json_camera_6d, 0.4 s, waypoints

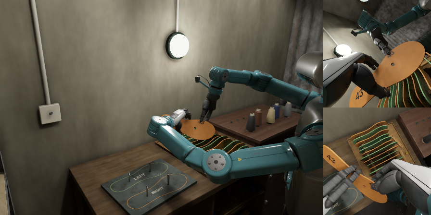R 189 59 1057, -46 84 -28, 31 45 84, 0, tips 15 39 124, 24 53 126, 6 53 125. L 107 84 1068, 36 48 80, -42 85 -32, 74, tips 15 -1 125, 24 -90 125, 6 -90 125. Base. Camera 614, 0 -95 -30
{"right": {"position": [0.189, 0.059, 1.057], "rotation": [-0.832, -0.300, 0.466, 0.308, 0.450, 0.838], "gripper": 0.000, "thumb": [0.015, 0.039, 0.124], "index": [0.024, 0.053, 0.126], "middle": [0.006, 0.053, 0.125]}, "left": {"position": [0.107, 0.084, 1.068], "rotation": [0.836, 0.219, -0.504, -0.416, 0.851, -0.319], "gripper": 0.074, "thumb": [0.015, -0.001, 0.125], "index": [0.024, -0.090, 0.125], "middle": [0.006, -0.090, 0.125]}, "base": [0.000, 0.000, 0.000]}

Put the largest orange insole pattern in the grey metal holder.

{"right": {"position": [0.189, 0.059, 1.057], "rotation": [-0.832, -0.301, 0.466, 0.307, 0.450, 0.839], "gripper": 0.000, "thumb": [0.017, 0.055, 0.117], "index": [0.021, 0.045, 0.122], "middle": [0.006, 0.047, 0.122]}, "left": {"position": [0.107, 0.084, 1.068], "rotation": [0.836, 0.219, -0.504, -0.416, 0.851, -0.319], "gripper": 0.067, "thumb": [0.015, -0.003, 0.124], "index": [0.024, -0.089, 0.125], "middle": [0.006, -0.082, 0.125]}, "base": [0.000, 0.000, 0.000]}
